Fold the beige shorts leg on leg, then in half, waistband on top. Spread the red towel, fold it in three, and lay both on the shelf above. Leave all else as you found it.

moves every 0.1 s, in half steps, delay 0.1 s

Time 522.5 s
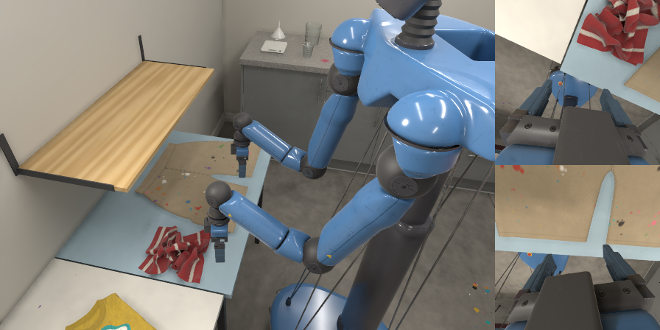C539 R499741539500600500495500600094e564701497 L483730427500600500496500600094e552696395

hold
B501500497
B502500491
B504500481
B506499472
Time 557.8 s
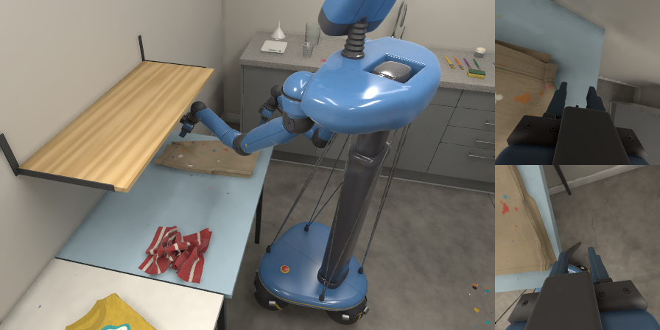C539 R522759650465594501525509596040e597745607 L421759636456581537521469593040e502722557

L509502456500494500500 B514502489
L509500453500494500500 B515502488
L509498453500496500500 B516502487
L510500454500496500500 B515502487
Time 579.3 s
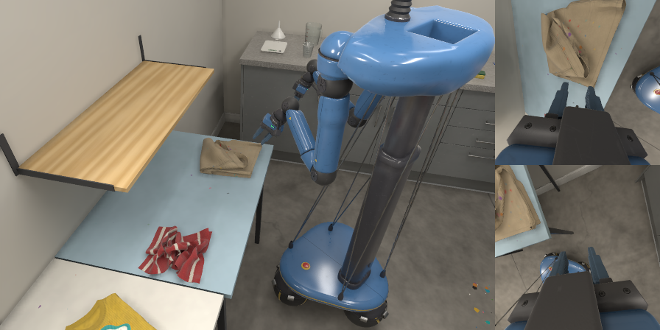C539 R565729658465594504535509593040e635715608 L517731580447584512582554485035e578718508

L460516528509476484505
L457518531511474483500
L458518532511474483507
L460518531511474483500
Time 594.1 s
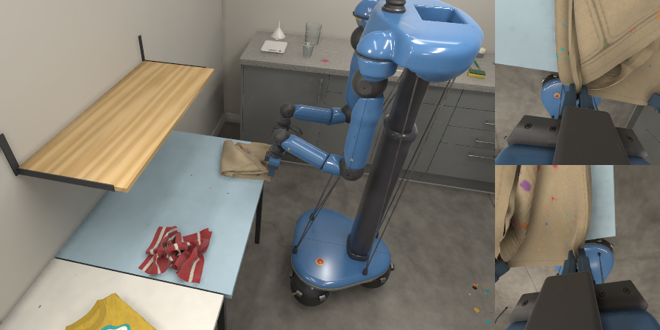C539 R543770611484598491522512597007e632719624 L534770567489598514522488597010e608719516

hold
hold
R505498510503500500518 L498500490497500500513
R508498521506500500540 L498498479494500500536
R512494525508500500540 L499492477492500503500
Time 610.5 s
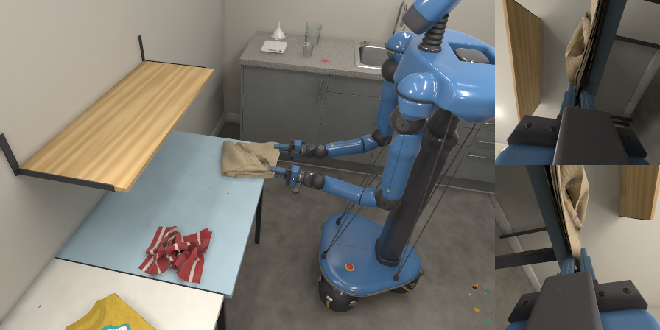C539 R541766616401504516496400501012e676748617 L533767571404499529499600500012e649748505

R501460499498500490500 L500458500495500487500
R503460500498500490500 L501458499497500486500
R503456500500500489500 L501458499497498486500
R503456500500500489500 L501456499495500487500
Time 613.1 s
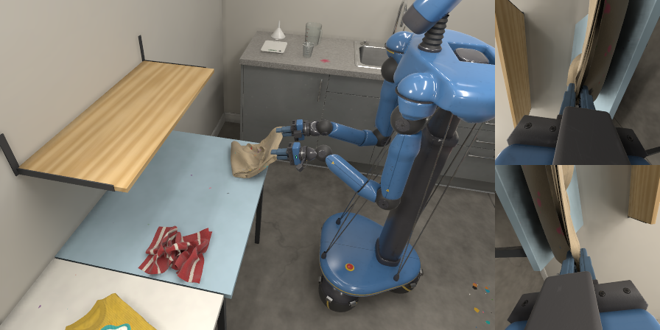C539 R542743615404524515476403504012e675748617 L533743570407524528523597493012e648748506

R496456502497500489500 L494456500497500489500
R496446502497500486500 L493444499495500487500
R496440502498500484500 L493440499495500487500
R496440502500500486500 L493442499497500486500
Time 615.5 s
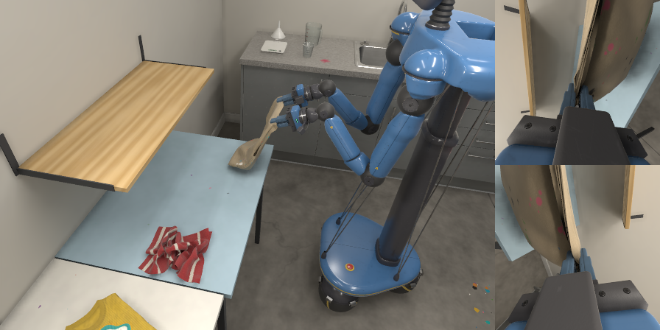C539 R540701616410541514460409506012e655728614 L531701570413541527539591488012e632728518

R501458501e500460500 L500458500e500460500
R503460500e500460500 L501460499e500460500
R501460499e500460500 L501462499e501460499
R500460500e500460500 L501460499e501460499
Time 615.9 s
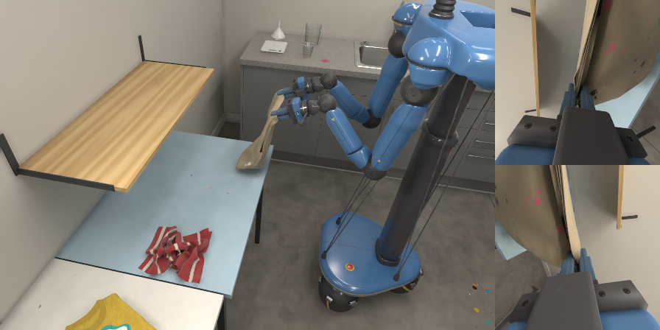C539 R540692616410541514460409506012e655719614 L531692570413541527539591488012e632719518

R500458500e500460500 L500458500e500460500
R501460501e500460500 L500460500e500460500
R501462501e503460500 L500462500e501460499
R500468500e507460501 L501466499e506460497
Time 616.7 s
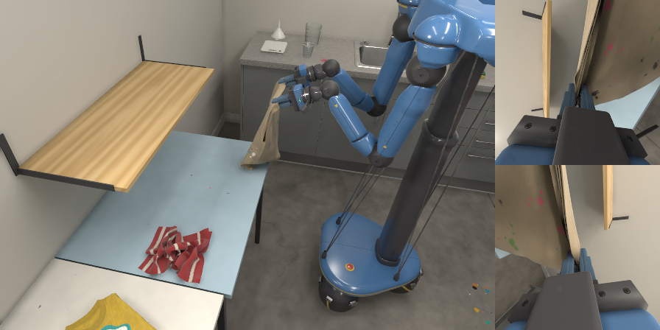C539 R540678616410541514460409506012e656703614 L531678570413541527539591488012e633703517

L500496500
hold
hold
B494501500
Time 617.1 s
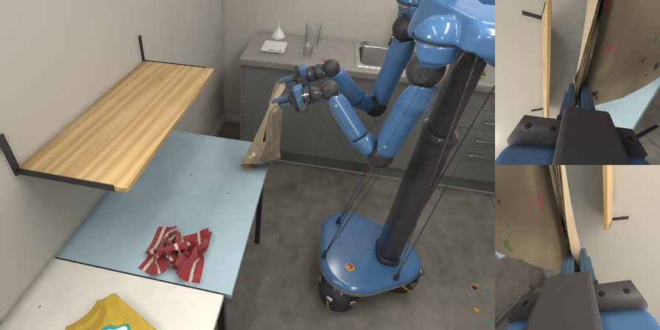C539 R540678616410541514460409506012e656703614 L530678570413541527539591488012e633703517

B482504500
B468508500
B459510500
B460509499
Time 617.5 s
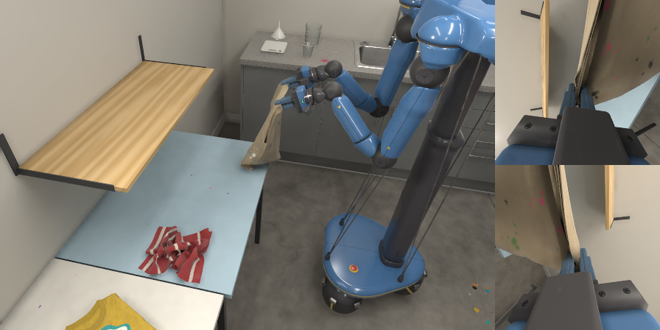C539 R545679614410541514459409507012e663703611 L535679568413542526540591488012e640703514

B470507499
B486503500
hold
hold
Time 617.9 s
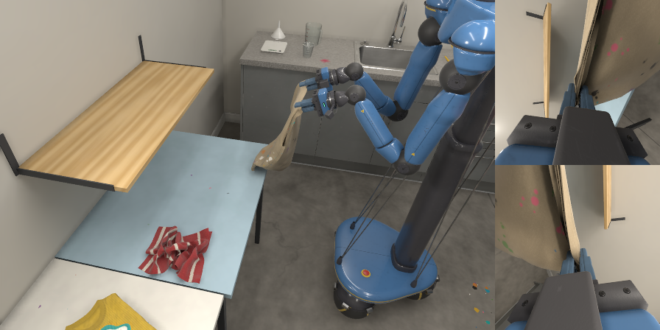C539 R563676605409540514461408506012e676703605 L553677560412540527538592488012e652703508

hold
hold
hold
hold
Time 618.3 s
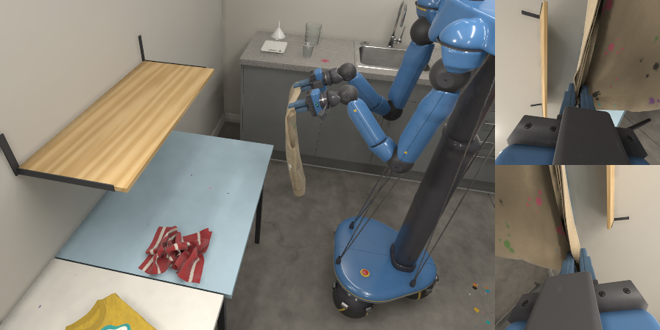C539 R557679608410541514459409507012e674703606 L547679563413542527540591488012e651703509

hold
hold
hold
B500500500
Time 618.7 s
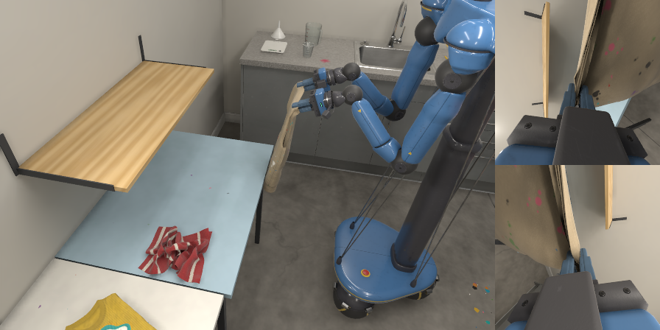C539 R560678607410541514460409506012e675703605 L550678561413541527539591488012e652703508

hold
hold
hold
hold
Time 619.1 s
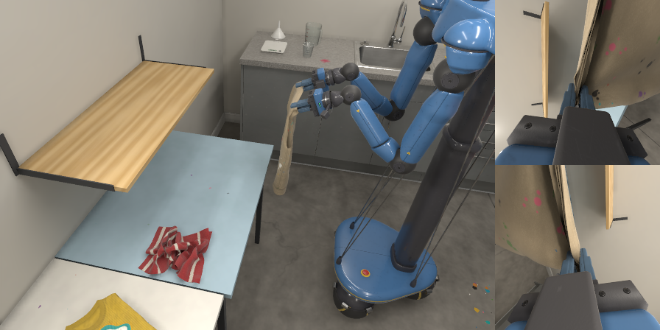C539 R559678607410541514460409506012e675703605 L549678562413541527539591488012e652703508

hold
hold
hold
hold
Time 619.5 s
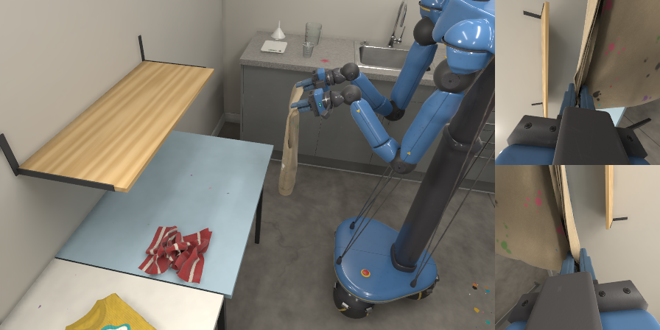C539 R559678607410541514460409506012e675703605 L549678562413541527539591488012e652703508

hold
hold
hold
hold
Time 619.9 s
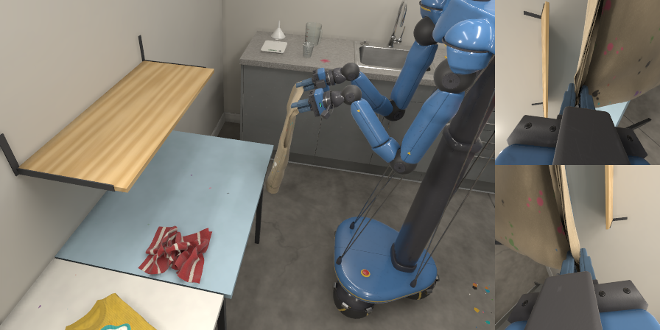C539 R559678607410541514460409506012e675703605 L549678561413541527539591488012e652703508

hold
hold
hold
hold
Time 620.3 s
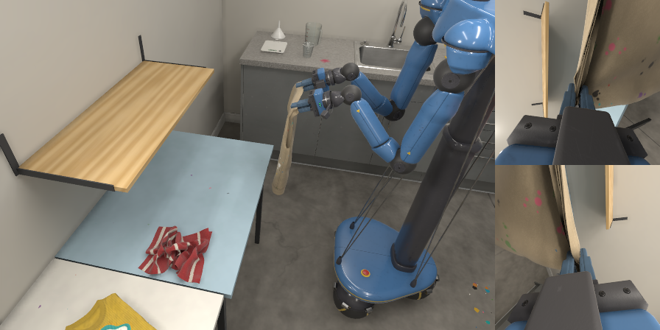C539 R559678607410541514460409506012e675703605 L549678562413541527539591488012e652703508

hold
hold
hold
hold
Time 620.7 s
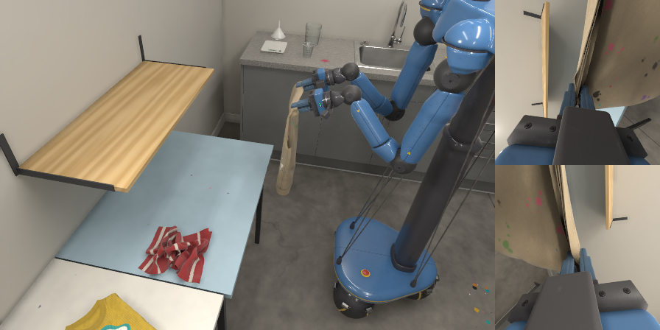C539 R559678607410541514460409506012e675703605 L549678562413541527539591488012e652703508

hold
hold
hold
hold
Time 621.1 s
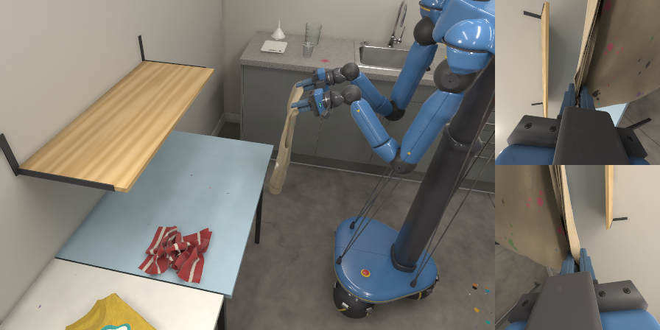C539 R559678607410541514460409506012e675703605 L549678562413541527539591488012e652703508

hold
hold
hold
R501502499 L501502499
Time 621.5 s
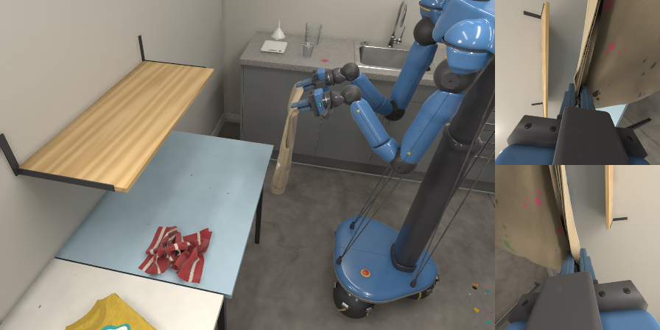C539 R559678607410541514460409506012e675703605 L549678562413541527539591488012e652703508

R501512499e500512500 L501512499e500512500
R501524501e500528500 L500524500e499526501
R501534501e500538500 L500534500e499538501
R500544500e503542500 L500542500e501542499
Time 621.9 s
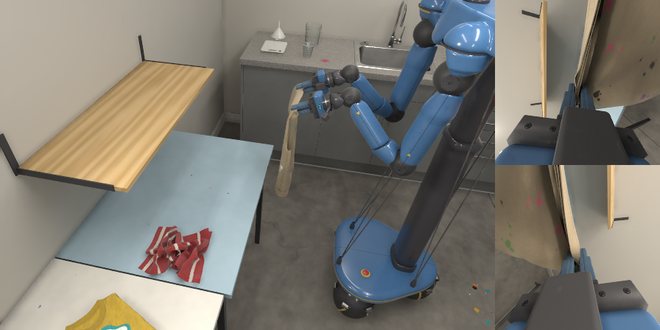C539 R559681607410541514460409506012e675706605 L549682561413541527539591488012e652706508

R500554500e507542501 L500552500e507542496
R500548500e506540500 L501546499e506540497
R503538500e500540500 L503538500e501540499
R503536500e499540499 L503538500e499540501
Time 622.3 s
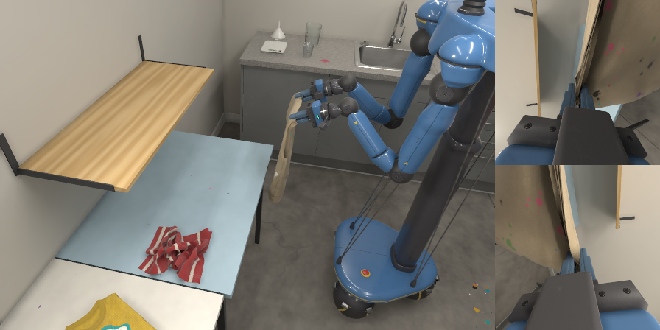C539 R559692607410541514460409506012e676716605 L549692561413541527539591488012e653715507

R500538500e500540500 L500538500e500540500
R500536500e497538500 L500536500e499538501
R500536500e499540499 L500536500e499540501
R500538500e500540500 L501536499e499540501
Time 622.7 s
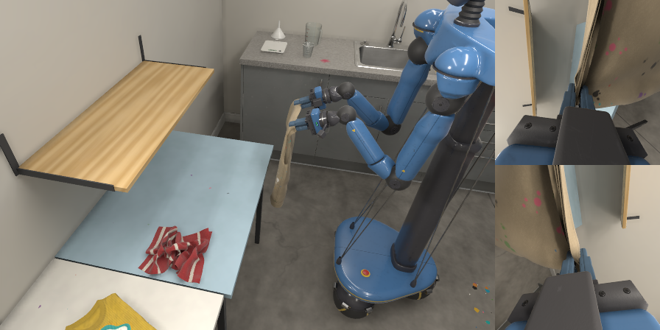C539 R559701607410541514460409506012e676724605 L549701562413541527539591488012e653724508

R503538500e500540500 L501536499e500540500
R503538500e500540500 L501538499e500540500
R500540500e500540500 L500540500e500540500
R500538500e500540500 L500538500e500540500
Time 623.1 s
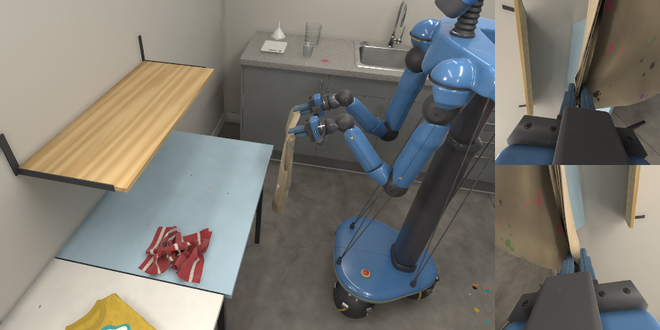C539 R559710607410541514460409506012e676734605 L549710561413541527539591488012e653733508

R501536501e497540500 L500536500e499540501
R501530501e493540499 L501530499e494540503
R500520500e490534499 L501520499e493534504
L500508500
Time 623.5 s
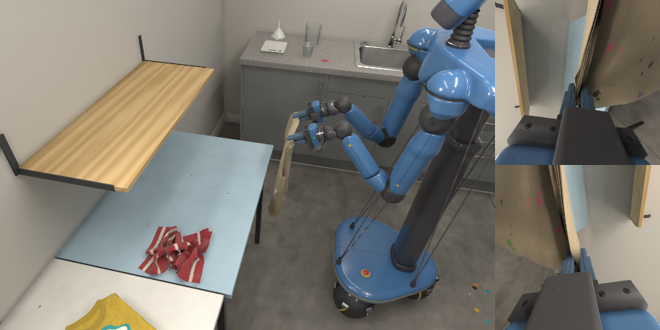C539 R559718607410541514460409506012e676743605 L549718561413541527539591488012e652742508

hold
hold
R503502500
hold
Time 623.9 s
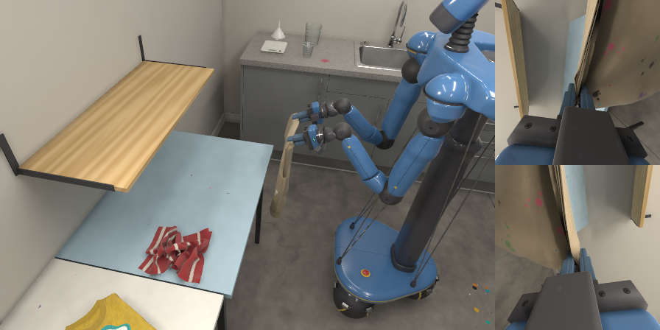C539 R559719607410541514460409506012e675745605 L549719562413541527539591488012e652744508

hold
B501500500
B504500500
B509500500
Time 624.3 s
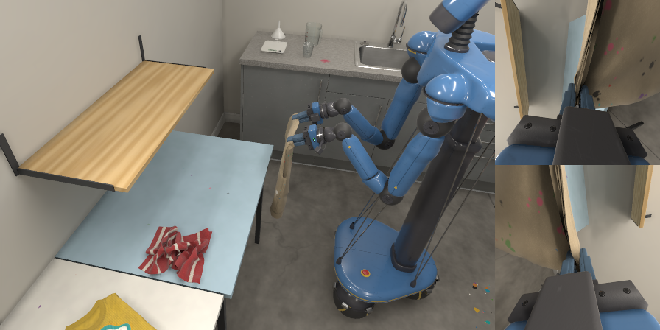C539 R559719607410541514460409506012e675745605 L549720562413541527539591488012e652744508

B514500500
B518500500
B521499500
B525499500
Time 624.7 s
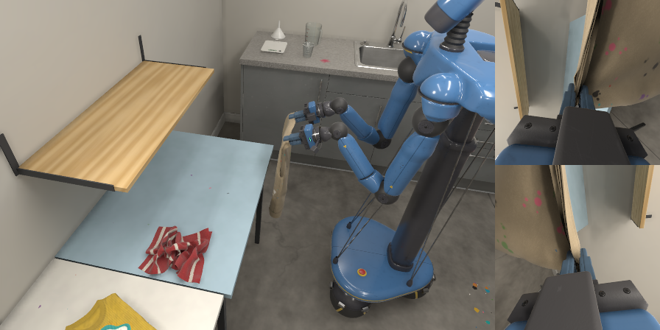C539 R554719608410541514460409506012e670745607 L544719563413541527539591488012e646744510

B528500500
B531500499
B534499499
B536499500
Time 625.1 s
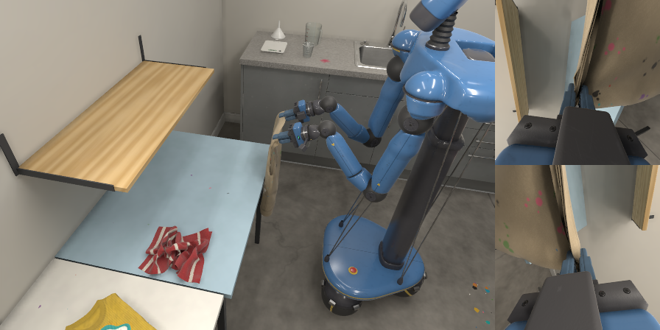C539 R542719611410541514460409506012e658745610 L532719566413541527539591488012e634744513

B538500500
B539500500
B540499500
B541499500
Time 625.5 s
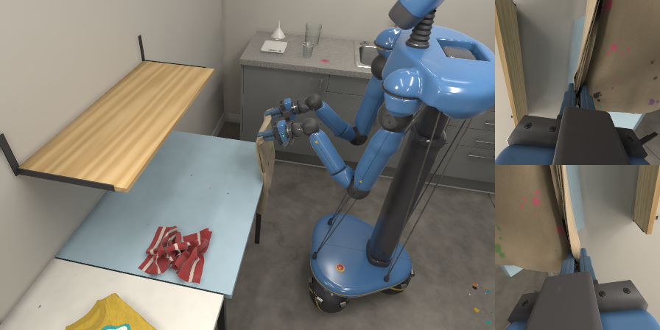C539 R526719615410541514460409506012e641745613 L516720570413541527539591488012e618744517

B541499499
B540499499
B539499500
B538500500
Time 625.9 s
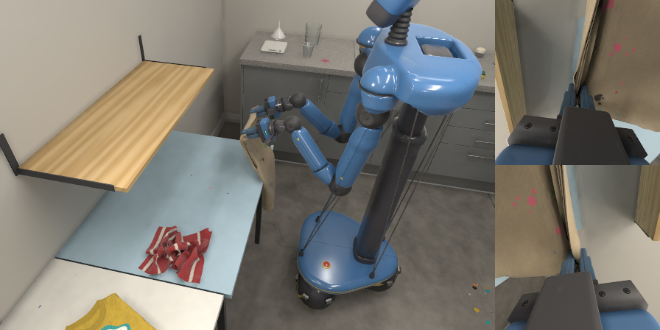C539 R508720620410541514460409506012e624745618 L498720575413541527539591488012e600744521

B536500500
L501498499 B534500500
B531499500
B528499500
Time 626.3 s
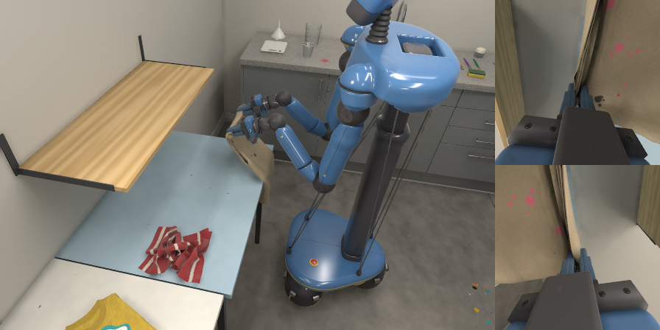C539 R492719624410541514460409506012e608745622 L482720578413541527539591488012e584744525

B525500500
B521500500
B517500499
B513500500
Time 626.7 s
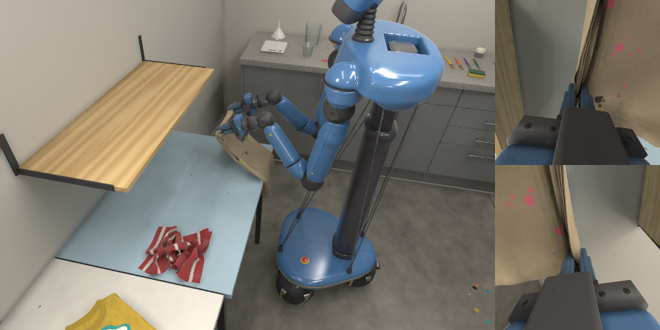C539 R481720627410541514460409507012e597745625 L471720581413541527539591488012e573744528

B509500500
B505500500
hold
hold
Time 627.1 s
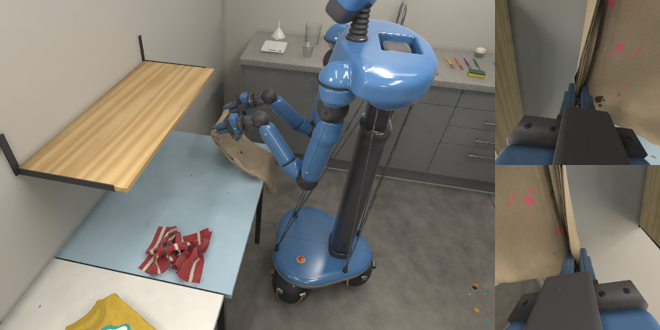C539 R477720628410541514460409507012e593745626 L467720582413541527539591488012e569744529

hold
hold
hold
hold
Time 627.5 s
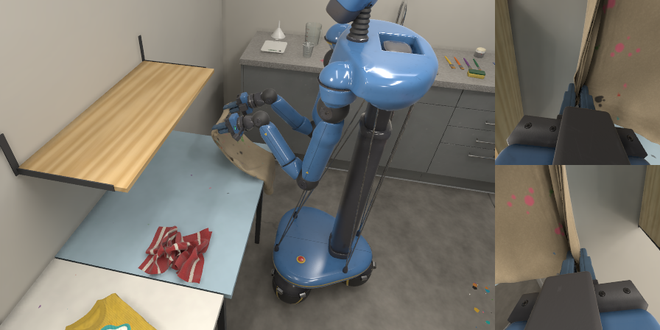C539 R477719628410541514460409506012e593745626 L467719582413541527539591488012e569744529

R493512502498500496500 L492512500498500496500
R483524503498502490500 L483524503497498489500
R471538508497502483500 L470538505495498485500
R463550510497502477500 L462548508494498480500
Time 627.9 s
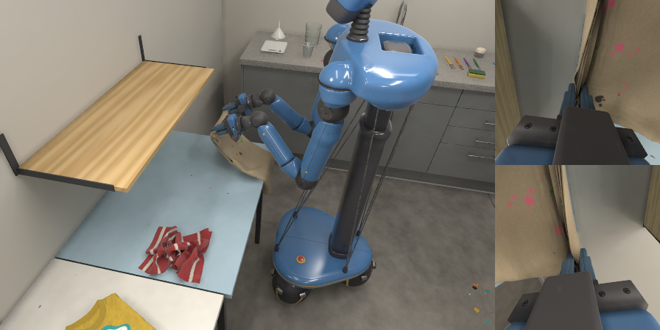C539 R475722628411544515457410507012e591744625 L465722583414545526543589487012e567744530

R461554510498502476500 L459554508494498478500
R462552508495502476500 L459552508494496478500
R463550510495502476500 L461550507494496478500
R463550510495502476500 L463550507494498478500
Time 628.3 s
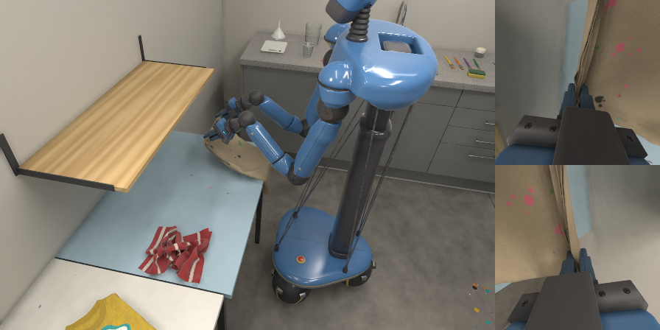C539 R467734630421559514442420511012e580742625 L456734584423559522557580484012e558742535

R465550508495502476500 L463550507494498475500
R465550508495502473500 L463550507492498473500
R465550508495502473500 L463550507492498473500
R465550508495502470500 L465550508494498472500
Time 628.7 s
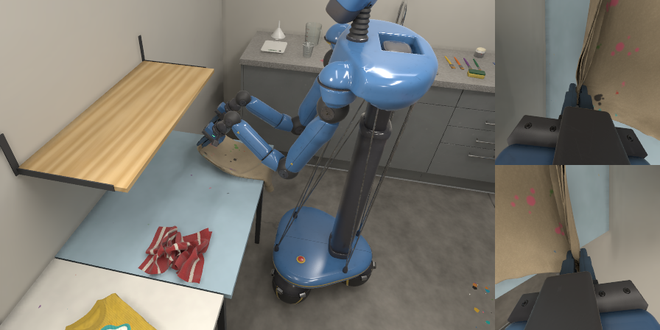C539 R458745632434574513427433515012e568738626 L448745586435574517572567481007e547738540

R465548508495502470500 L466548507494498472500
R465546508494502472500 L466546507494498472500
R468548508494502472500 L466546509492498471500
R468544508494502472500 L466544509492498473500
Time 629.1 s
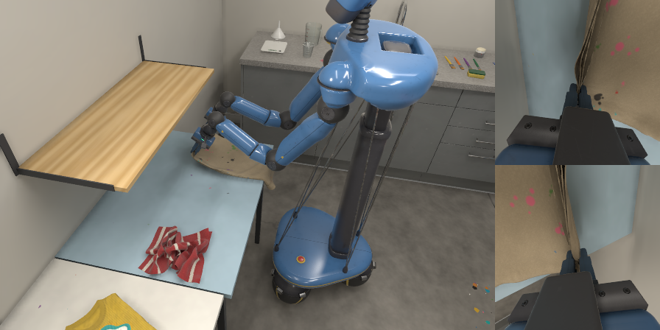C539 R450757634453587510415451518012e554731627 L440757588453588512585548479007e535730545

R475534506495502476500 L473536505495498479500
R483524503497502483500 L483524503497498483500
R493512502 L493510502
hold
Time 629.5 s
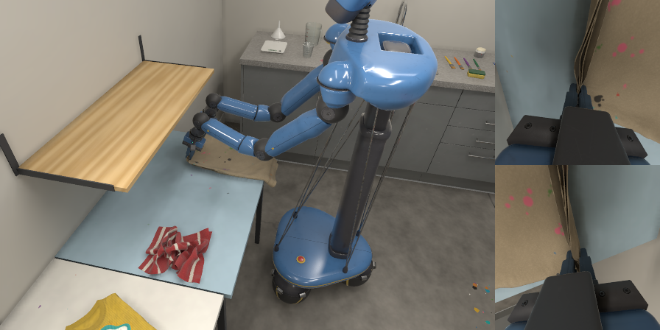C539 R444765635469595507408469521012e542722628 L434765589469595507593531479007e523721549

hold
hold
hold
hold
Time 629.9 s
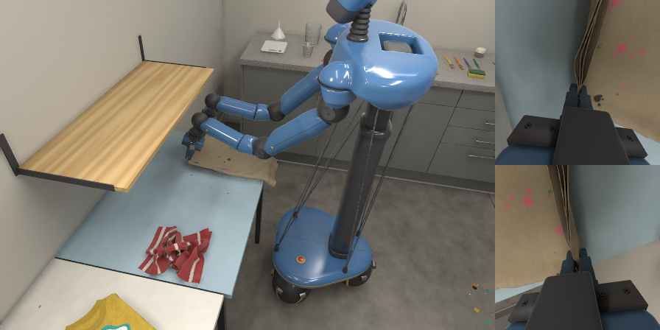C539 R444765635470595507407469522012e541721629 L434765589470595507593531479007e522720550

L500500500
hold
hold
hold
hold
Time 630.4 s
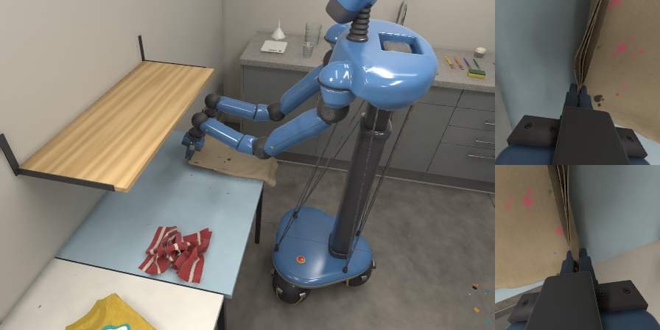C539 R444765635470595507407469521012e541721628 L434765589470595507593531479007e522720550

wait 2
R496500502499500499500 L494502500
R489504503 L489504503499500499500
R482508505500500497500 L482506505
R476510505 L476508505500500497500
